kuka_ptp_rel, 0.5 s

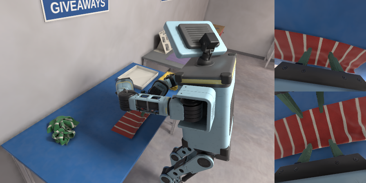R joints 68 12 -81 113 36 -104 90, 361 10 858, 29 0 -96, -1 -100 0, 56. L joints 93 7 -96 67 93 -86 -121, 472 17 853, -28 1 -96, 0 -100 -1, 56. Torso joints 472. Base. Camera -23 922 1694, 37 -74 -56, -87 -50 8

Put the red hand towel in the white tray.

R: PTP_REL {A1 -1.43, A2 0.14, A3 -1.37, A4 -2.08, A5 -2.03, A6 2.56, A7 -0.57}
L: PTP_REL {A1 -2.01, A2 -0.75, A3 -0.52, A4 -1.86, A5 -1.35, A6 1.45, A7 -0.98}
